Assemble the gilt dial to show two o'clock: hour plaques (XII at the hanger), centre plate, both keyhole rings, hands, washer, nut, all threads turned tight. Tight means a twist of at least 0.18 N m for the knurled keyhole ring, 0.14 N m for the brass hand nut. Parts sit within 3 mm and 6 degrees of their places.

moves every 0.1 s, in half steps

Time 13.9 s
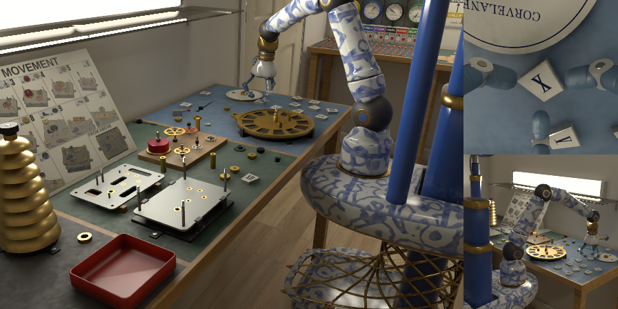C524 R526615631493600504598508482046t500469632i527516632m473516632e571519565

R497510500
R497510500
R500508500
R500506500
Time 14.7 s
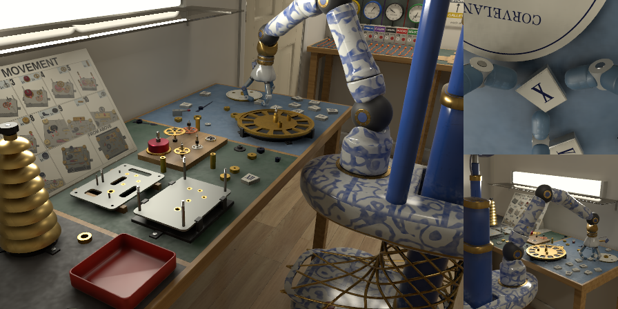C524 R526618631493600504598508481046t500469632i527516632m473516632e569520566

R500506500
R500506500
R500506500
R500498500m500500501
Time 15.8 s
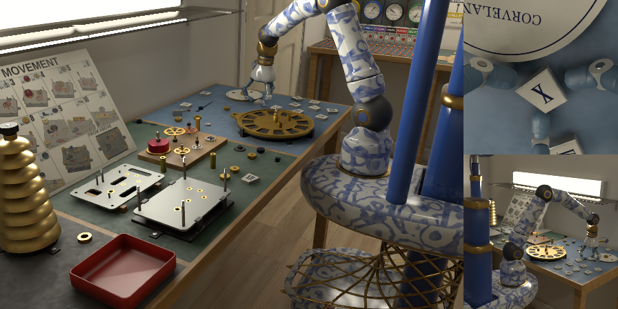C524 R526618631492600504598508481046t500469632i527516632m473516633e569520566

hold
hold
hold
Rt500501500i498499500m502499500
Rt500503500i496498500m504497500
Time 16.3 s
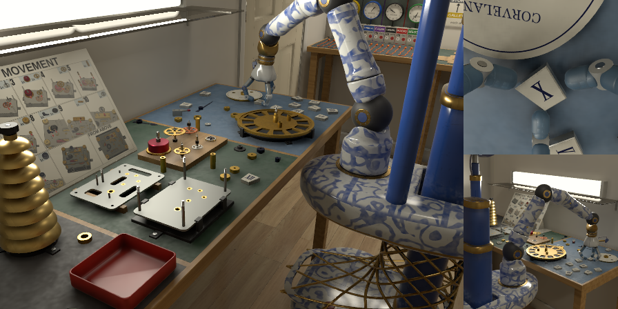C524 R526618631492600505598509481046t500469632i527516632m473515633e570520566

Rt500503500m504497500
Rt500504500i496498500m504498500
Rt500505500i496498500m505498500
Ri496498500m505498500
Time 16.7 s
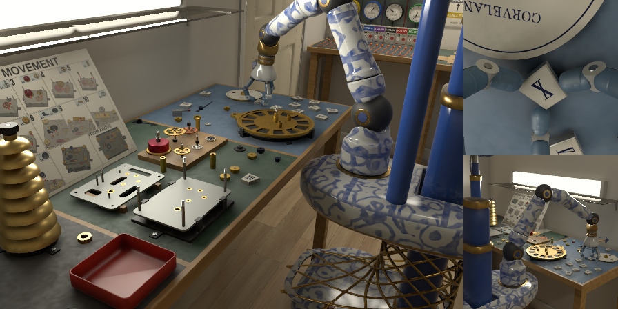C524 R526618631492600505598509481035t500474632i522513632m478513633e570520566

Rt500503500i496498500m504497500
Rt500500499i498499499m502499498
Rt500503498i494496497m506497496
Rt500506496i490494494m510495493
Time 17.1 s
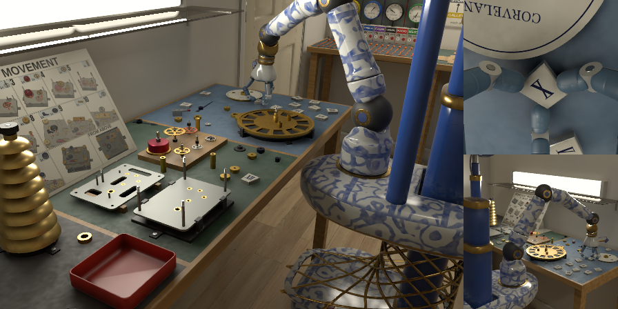C524 R526618631492600505598509481031t500476632i521511632m480511632e570520566

R500496500t500505497i491496495m509496495
R499478498t500503498i493498496m507497496
R500456493500496500500t500501499
R499438471500490500500t500501500i492499496
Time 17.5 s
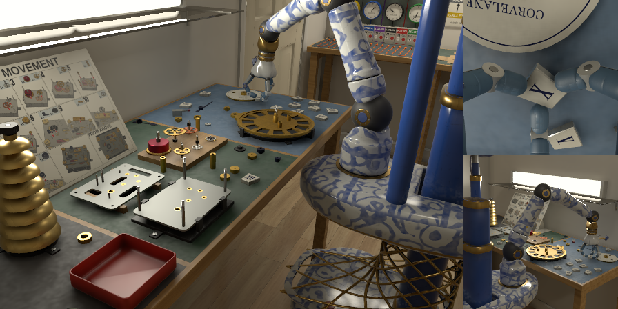C524 R526613630492600505598509482029t500478631i521510632m480510632e571518564

R494428447499484498500
R490436421499478498500m508498496
R489450402499472498500t500502499i490498495m509498495
R487464393499468498500t500503498i489498494m511497494
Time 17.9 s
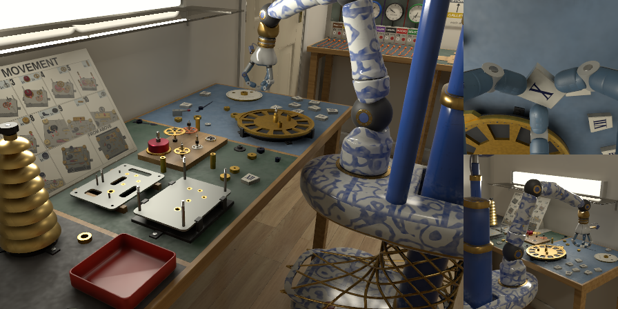C524 R524599614492600503600508499029t500478631i521510632m480510632e580513553

R485476387497466500500
R487486386497466500500
R485494387499468498500i488498494
R484500386499466498500t500503499
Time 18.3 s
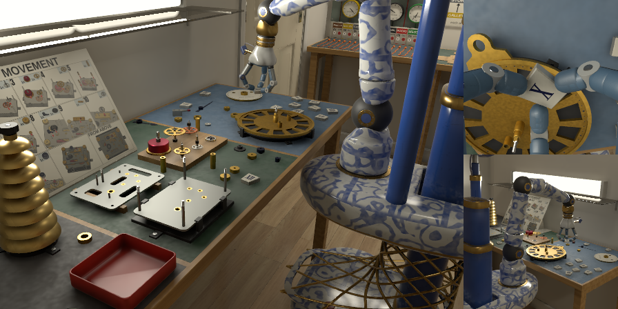C524 R521596589491600501597508524029t500478631i521510632m480510632e589510542

R486506384497466500500
R487514389497468500500i488498493
R486520392498468501500m512498494
R488528408498474501500
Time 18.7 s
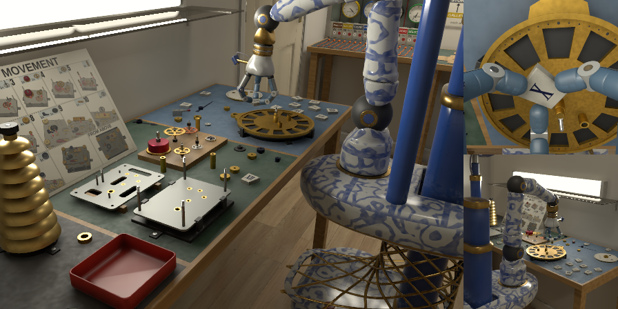C524 R518598567492600499589508545029t500478631i521510632m480510632e594509537

R492532427497480500500
R493536453497486500500t500502499
R495532476498492501500i487498493
R499520491t500501500i489499494m511498495
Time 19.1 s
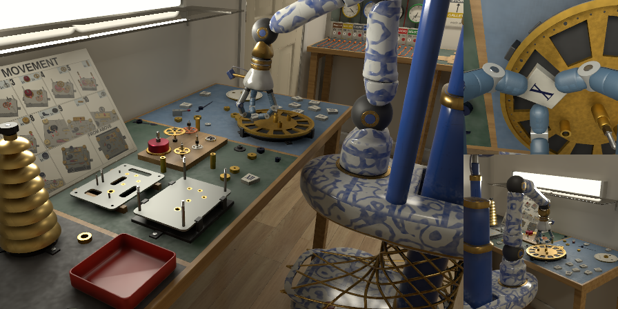C524 R516606553492600498582508557029t500479631i521510632m480510632e593509536

Rt500499500m510499495
Ri490500495
Rt500501499i493498497m508497496
Rt500501499i495498497m506498496
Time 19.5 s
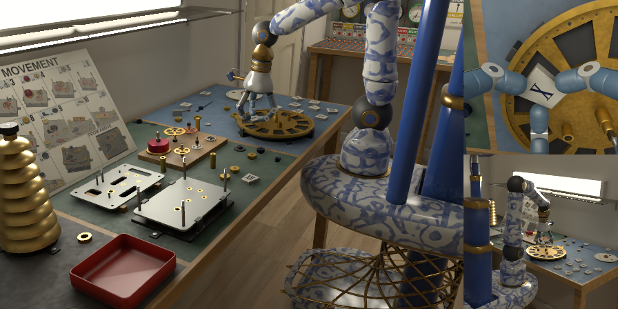C524 R516607553492600497582509557029t500478631i520510632m480510632e593509537

Ri493498497m508498496
R497506500498500497500
R493518497495504489500
R492520499495504489500
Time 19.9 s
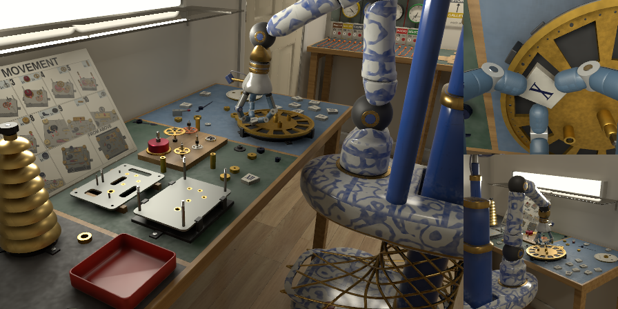C524 R516609553495600495583506556029t500478631i521510632m480510632e589509538

R496514501498502494500
R500510500
R500508500
R500506500
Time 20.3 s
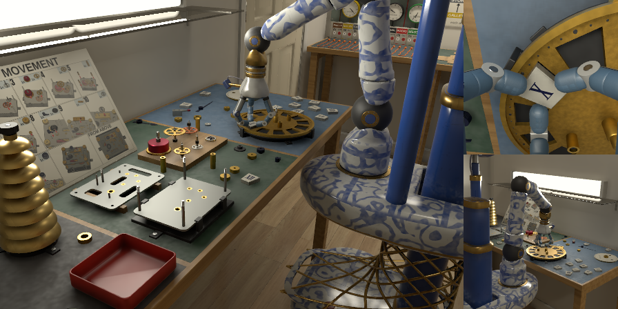C524 R515611553498600494583505555029t500478631i521510632m480510632e586510539

Rm507498496
hold
Ri493498496
Rm507498497
Ri496499498m504499498
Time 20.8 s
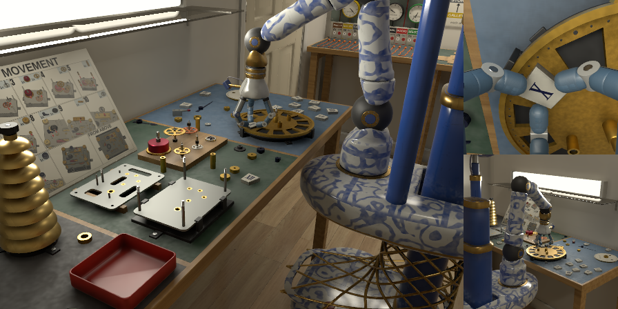C524 R515612553498600494583505555029t500478631i521510632m480509632e586510539

Rt500501500i500500501m501500500
Rt500499500i501501500m499501500
Rt500498500i502501500m498501500
Rt500497500i502501500m497501500
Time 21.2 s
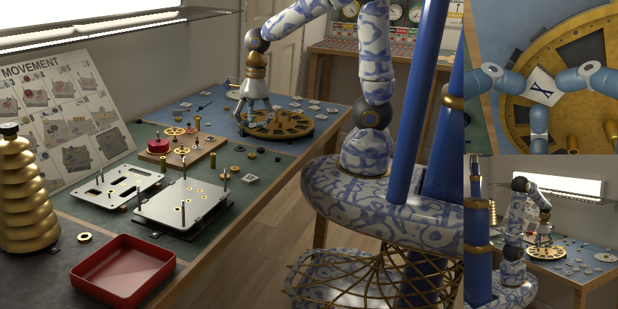C524 R515612553498600495583505555031t500477631i522511632m479510632e586510539

Rt500494501i504503500m495504500
Ri503503500
Rt500496501i502503500
Rm499502501
